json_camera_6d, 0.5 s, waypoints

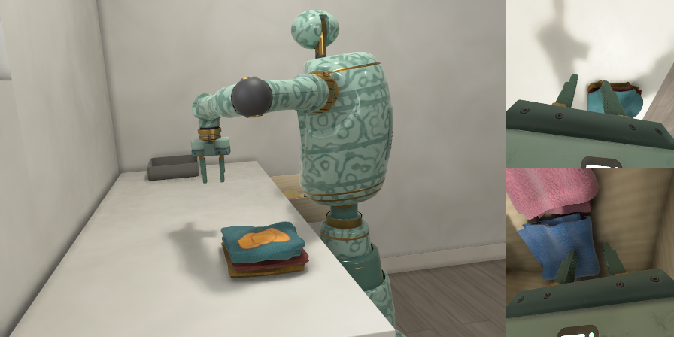R 261 172 1945, -16 98 15, 97 13 21, 44. L -118 30 1300, 6 97 21, 100 -6 -2, 41. Base. Camera 1282, -6 -97 -22
{"right": {"position": [0.261, 0.172, 1.945], "rotation": [-0.186, -0.175, 0.967, 0.969, 0.129, 0.210], "gripper": 0.044}, "left": {"position": [-0.118, 0.030, 1.300], "rotation": [0.010, -0.215, 0.977, 0.998, -0.059, -0.023], "gripper": 0.041}, "base": [0.000, 0.000, 0.000]}

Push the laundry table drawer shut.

{"right": {"position": [0.235, 0.074, 1.934], "rotation": [-0.247, -0.184, 0.951, 0.969, -0.042, 0.243], "gripper": 0.044}, "left": {"position": [-0.118, 0.030, 1.300], "rotation": [0.010, -0.215, 0.977, 0.998, -0.059, -0.023], "gripper": 0.041}, "base": [0.000, 0.000, 0.000]}
